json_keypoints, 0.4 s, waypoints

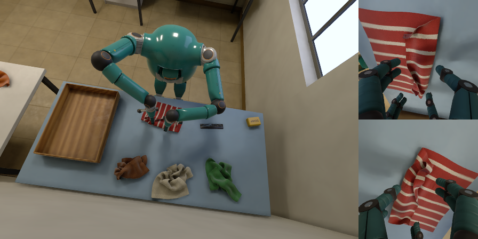R 440 -73 65, -2 0 -100, -95 -31 2, 72, tips 0 -45 145, 12 44 146, -12 44 146. L 462 37 66, -19 -11 -97, 97 -14 -18, 72, tips 0 45 145, 12 -44 147, -12 -44 147. Base. Camera 864 63 1117, -38 5 -92, -12 99 10
{"right": {"points": [441.7, -72.8, 185.1, 483.2, -58.9, 64.3, 396.1, -87.5, 65.9], "thumb": [0.0, -44.9, 145.4], "index": [11.5, 43.7, 146.5], "middle": [-11.5, 43.9, 146.5]}, "left": {"points": [485.4, 50.0, 182.8, 507.4, 30.0, 57.7, 417.4, 43.2, 73.9], "thumb": [0.0, 45.4, 145.3], "index": [11.5, -44.0, 146.6], "middle": [-11.5, -44.2, 146.7]}, "base": [0.0, 0.0, 0.000]}

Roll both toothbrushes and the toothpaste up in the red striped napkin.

{"right": {"points": [461.9, -69.0, 184.9, 492.2, -56.8, 60.6, 401.1, -61.4, 71.9], "thumb": [0.0, -45.2, 145.3], "index": [11.5, 43.7, 146.3], "middle": [-11.5, 43.9, 146.1]}, "left": {"points": [488.2, 48.3, 181.4, 507.8, 27.5, 56.0, 418.0, 41.7, 73.9], "thumb": [0.0, 45.3, 145.3], "index": [11.5, -43.7, 146.2], "middle": [-11.5, -44.8, 146.9]}}
